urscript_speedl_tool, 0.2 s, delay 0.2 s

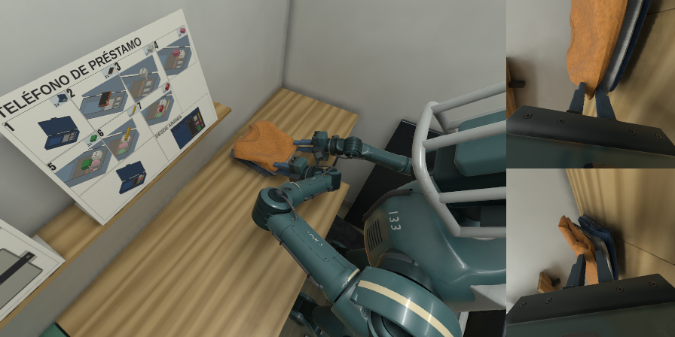R 179 744 703, -86 35 36, 28 93 -23, 20. L 94 745 591, -76 37 53, 30 93 -22, 20. Base. Camera 825, 0 79 62, 100 0 0

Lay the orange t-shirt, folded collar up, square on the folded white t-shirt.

speedl(in_tool([-0.005, -0.019, -0.050, -0.11, 0.00, 0.01]), a=5) # right
rq_move(209) # right
speedl(in_tool([-0.002, -0.019, -0.048, -0.12, 0.01, -0.02]), a=5) # left
rq_move(208) # left
set_base([0.000, 0.000, 0.00])
